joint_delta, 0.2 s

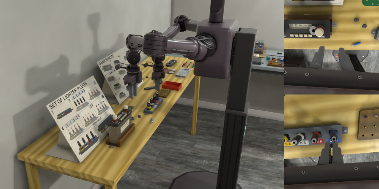R joints 91 32 -110 111 -72 -6 -14, 402 -106 902, 0 0 -100, 1 -100 0, 5. L joints 121 63 -123 122 -78 8 142, 401 279 1008, 0 0 -100, -6 -100 0, 32. Torso joints 779. Base. Camera -217 1651 1661, 35 -85 -40, -92 -39 1

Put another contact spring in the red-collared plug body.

R488432517461493505532501 L500500500500500500501500 B500500500
